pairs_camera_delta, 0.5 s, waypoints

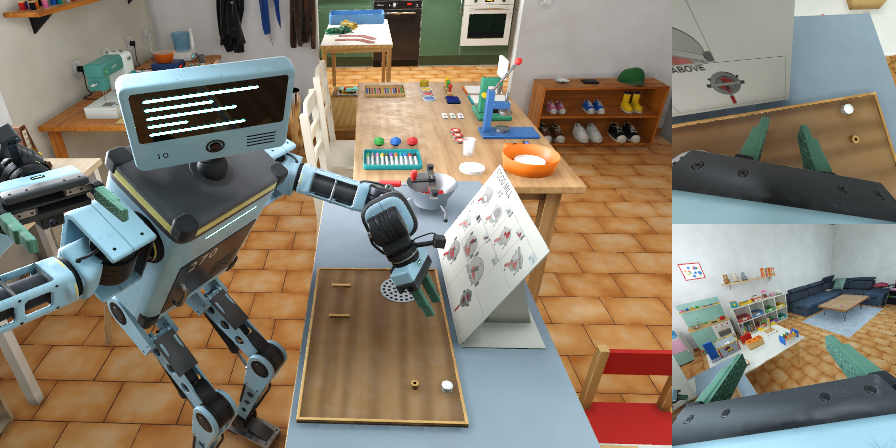R -343 3 658, 75 45 -47, -64 33 -70, 110. L 214 179 1106, 50 83 24, -42 47 -77, 41. Base. Camera 823, -3 -86 -51

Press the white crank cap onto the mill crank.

R: position x=+0 y=+0 z=+0 rotation rx=+0.0 ry=+0.0 rz=-0.1 | L: position x=-7 y=+118 z=-102 rotation rx=-0.5 ry=+4.4 rz=+1.7 | base forward=+0 left=+0 turn_left=+0.0
